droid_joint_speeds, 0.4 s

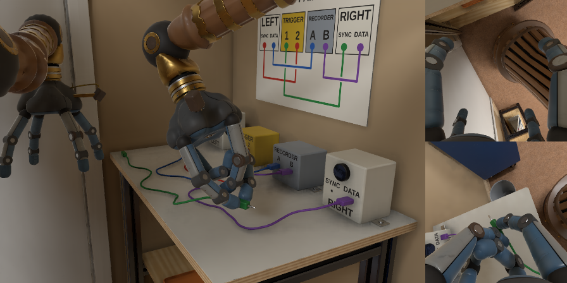R joints 27 77 -130 121 63 -99 12, 415 -210 884, 3 -57 -82, -5 82 -57, 0, tips 0 18 150, 14 0 176, 0 -24 109, -14 0 176. L joints 89 -45 -45 137 -29 -109 36, 313 247 861, -7 -15 -99, 11 -98 14, 195, tips 0 110 179, 110 0 179, 0 -110 179, -110 0 179. Torso joints 463. Base. Camera 1 -575 1127, 68 69 -26, 71 -70 0

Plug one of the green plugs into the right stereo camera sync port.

[-0.09, 0.21, -0.15, 0.11, -0.27, 0.15, -0.44, 1.00, 0.000, 0.000, 0.000, 0.000, 0.000, 0.000, 0.000, 0.000, 0.000, 0.000, 0.000, 0.000, 0.00, 0.00, 0.00, 0.00, 0.00, 0.00, 0.00, 0.00, 0.000, 0.000, 0.000, 0.000, 0.000, 0.000, 0.000, 0.000, 0.000, 0.000, 0.000, 0.000, 0.000, 0.000, 0.000, 0.000]
